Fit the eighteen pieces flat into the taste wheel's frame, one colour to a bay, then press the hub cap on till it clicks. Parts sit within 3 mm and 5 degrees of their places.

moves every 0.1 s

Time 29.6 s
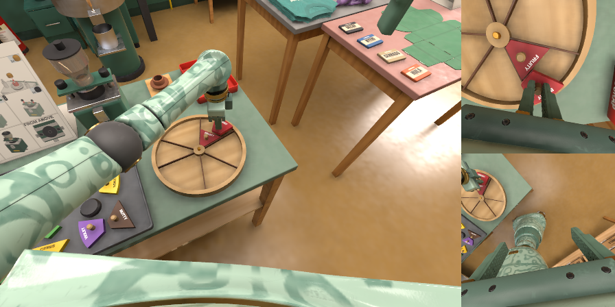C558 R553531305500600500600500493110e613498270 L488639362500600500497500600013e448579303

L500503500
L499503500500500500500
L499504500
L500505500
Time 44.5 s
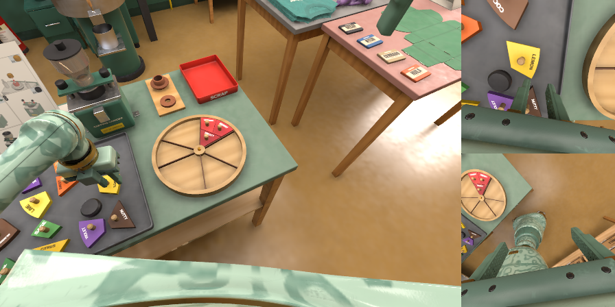C558 R553531305500600500600500493110e613498270 L419634310500600501597500523028e378585246

L457502448499491499500e480473435
L458502448499491500500e494480432
L459501447499491500500e508486430
L461501449499491501500e519492433
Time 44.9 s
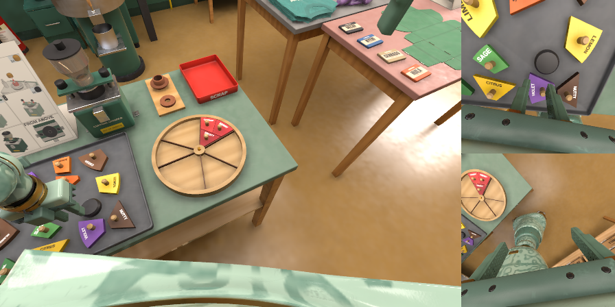C558 R553531305500600500600500493110e613498270 L399634286501600501593498536028e375577217

L464501451499492501500
L470501459499493501500
L478501470499495501500
L486503481499497501500
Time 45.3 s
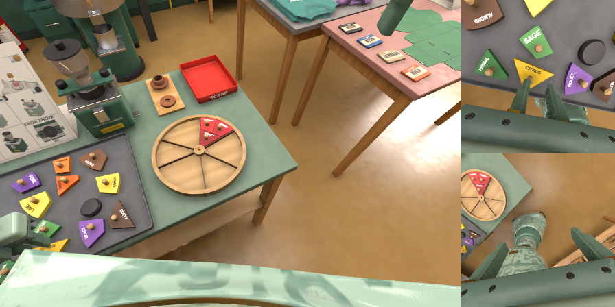C558 R553531305500600500600500493110e613498270 L387634269501600501589499545028e384574197

L493504490
L497503496
hold
hold
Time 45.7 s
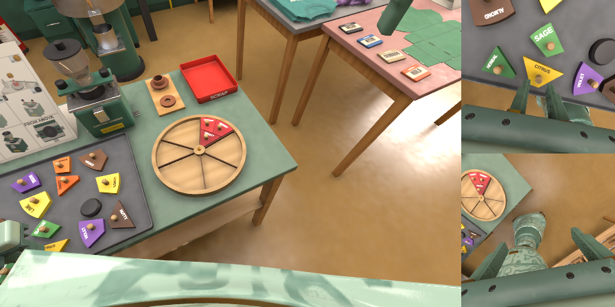C558 R553531305500600500600500493110e613498270 L385635267500600500589500546028e386574194

hold
L500503500
L501507500
L501512501e507510500
L501517501
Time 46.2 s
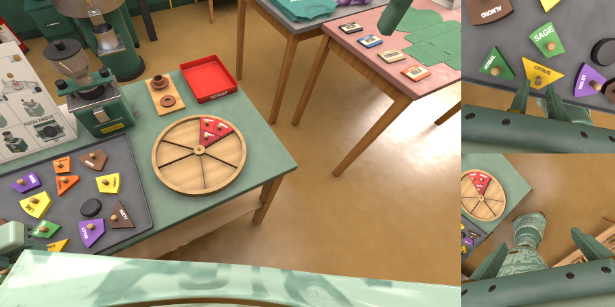C558 R553531305500600500600500493110e613498270 L385638267500600500589500546028e387576195

L500517500
L500514500
L500508500
L500504500501500500472
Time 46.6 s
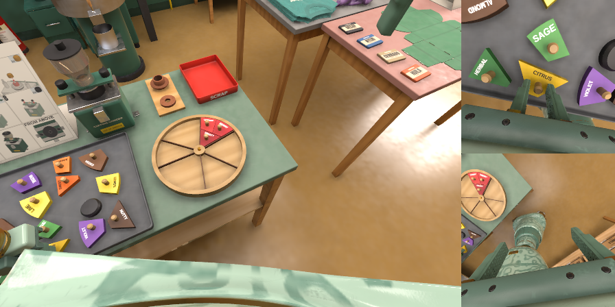C558 R553531305500600500600500493110e613498270 L385644267500600500589500546028e389579195

hold
hold
hold
L500499500
L500495500
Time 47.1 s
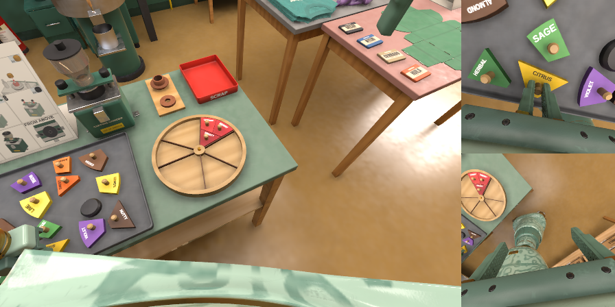C558 R553531305500600500600500493110e613498270 L385644267500600501589500546013e390579195

L500488500
L500478499e492489499
L501471500499500500500e488485499
L504473505499499500500e485486506
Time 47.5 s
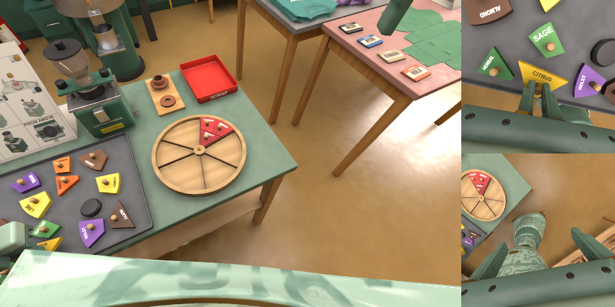C558 R553531305500600500600500493110e613498270 L385636267500600501589500546013e386575194

L509479513499498500500
L518487527500497500500
L528494541500496499500
L537498550500495499500e468500568
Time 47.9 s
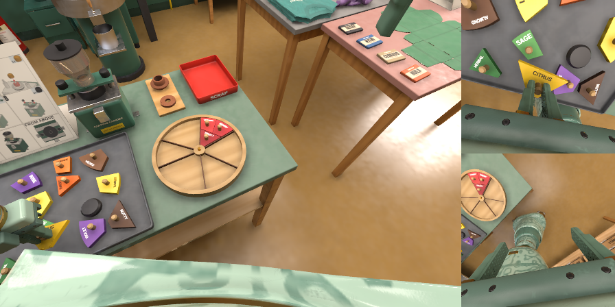C558 R553531306500600500600500493110e613498270 L393631278500600500587500550013e376572207

L542498554500494499500e472497579
L541498551500495499500e483498577
L536498545500495499500e500511564
L537498543501495499500e515526555
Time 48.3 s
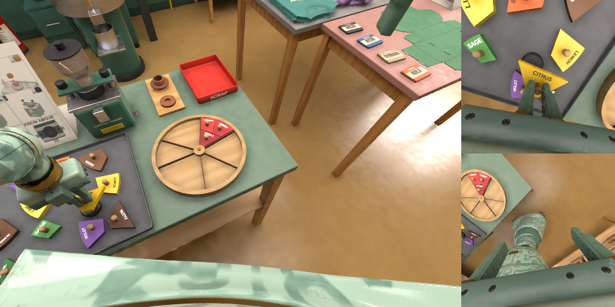C558 R553531305500600500600500493110e613498270 L409630298499600499582501557013e369573239

L541498545501495499500e526533554
L545498549501495499500e535532557
L550498551501495500500e542528559
L552498550501495500500e546522557
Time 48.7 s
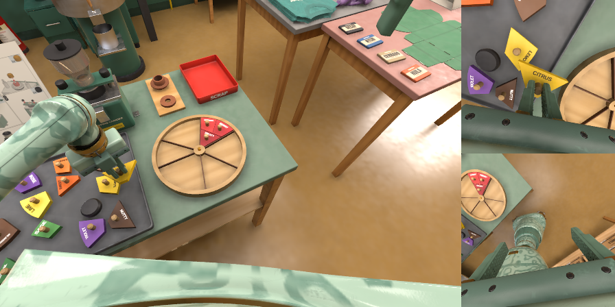C558 R553531305500600500600500493110e613498270 L427630318500600499577501563013e383585262

L554497550501494500500e550516555
L554497548501494499500e553510549
L555498546501494499500e555505544
L552499542502495500500e555501538
